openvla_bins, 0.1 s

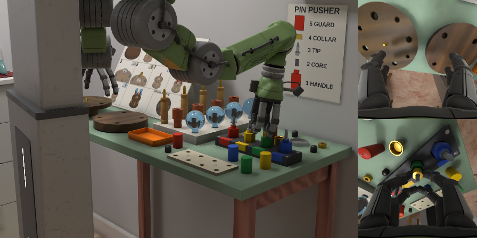R 224 32 1376, -15 96 24, 7 25 -97, 17, tips 18 -15 146, 18 17 147, -18 5 143, -18 -6 143. L -283 -103 1740, 0 97 25, 77 16 -62, 126, tips 18 74 147, 18 -74 147, -18 -74 147, -18 74 147. Base. Camera 448, 0 -97 -25

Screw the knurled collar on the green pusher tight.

128 127 129 130 151 133 4 128 128 128 128 128 128 128 128 128 128 128 128 128 128 128 128 128 128 255 128 128 128 128 128 128 128 128 128 128 128 128 128 128 128
